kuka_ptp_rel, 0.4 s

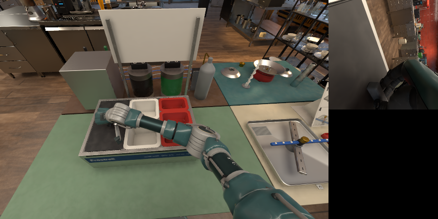R joints 54 -1 -74 80 -146 48 152, 547 276 195, 60 8 -80, -8 100 4, 11, tips 15 34 124, 21 60 125, 4 60 125, -12 56 121, -28 57 109. Torso joints 804. Base. Head -2 49. Camera 133 -3 742, 66 -2 -75, -3 -100 0

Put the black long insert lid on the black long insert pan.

PTP_REL {A1 -0.35, A2 0.45, A3 0.28, A4 0.60, A5 -0.06, A6 -0.36, A7 0.05}
GRIP(0.0)
